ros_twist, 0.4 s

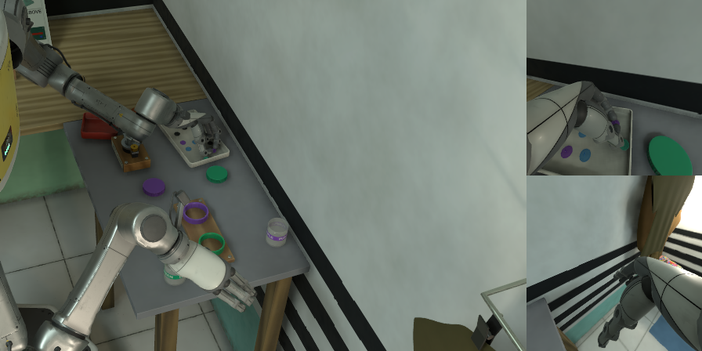R 570 -241 1014, 32 38 -87, 77 -64 0, 104, tips 9 -10 133, 25 112 135, 7 113 135, -11 113 131. L 567 383 811, 46 -31 -83, -56 -83 0, 1, tips 17 -37 123, 19 -62 124, 7 -47 74, -11 -43 66. Camera 454 -1177 2162, 12 73 -67, 99 -6 12

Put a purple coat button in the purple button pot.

right_twist: {linear: {x: 0.000, y: 0.000, z: 0.000}, angular: {x: 0.00, y: 0.00, z: 0.00}}
right_gripper: {position: 0.104}
right_thumb: {thumb_x: 0.000, thumb_y: 0.000, thumb_z: 0.000}
right_index: {index_x: 0.000, index_y: 0.000, index_z: 0.000}
right_middle: {middle_x: 0.000, middle_y: 0.000, middle_z: 0.000}
right_ring: {ring_x: 0.000, ring_y: 0.000, ring_z: 0.000}
left_twist: {linear: {x: 0.000, y: -0.001, z: 0.053}, angular: {x: 0.00, y: 0.00, z: 0.00}}
left_gripper: {position: 0.000}
left_thumb: {thumb_x: 0.000, thumb_y: 0.000, thumb_z: 0.000}
left_index: {index_x: 0.000, index_y: 0.000, index_z: 0.000}
left_middle: {middle_x: 0.000, middle_y: 0.000, middle_z: -0.008}
left_ring: {ring_x: 0.000, ring_y: -0.003, ring_z: -0.006}
